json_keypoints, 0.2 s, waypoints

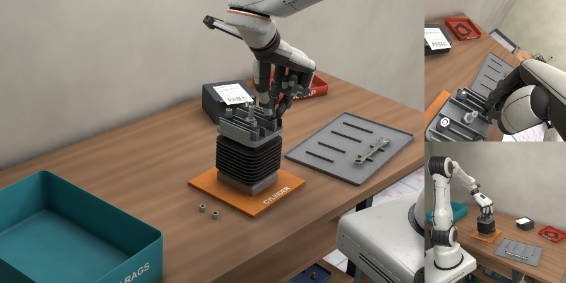R 479 143 206, 2 1 -100, 31 -95 -1, 1, tips 20 54 176, 33 74 178, 9 78 178, -14 58 85, -30 58 76. Base. Camera -661 964 904, 75 -44 -49, -49 -87 2
{"arm": {"points": [476.9, 141.5, 326.0, 475.5, 153.0, 206.1, 482.1, 133.0, 206.0], "thumb": [20.1, 53.5, 176.3], "index": [33.3, 74.1, 178.0], "middle": [9.1, 77.8, 177.7], "ring": [-13.8, 58.0, 84.7], "little": [-30.3, 58.1, 76.3]}, "base": [0.0, 0.0, 0.000]}

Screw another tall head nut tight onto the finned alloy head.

{"arm": {"points": [480.2, 142.9, 324.4, 481.9, 154.1, 204.5, 479.0, 134.3, 204.2], "thumb": [21.8, 64.2, 173.1], "index": [31.8, 68.9, 176.1], "middle": [8.9, 72.6, 175.6], "ring": [-13.9, 58.6, 82.0], "little": [-29.9, 58.7, 74.3]}}
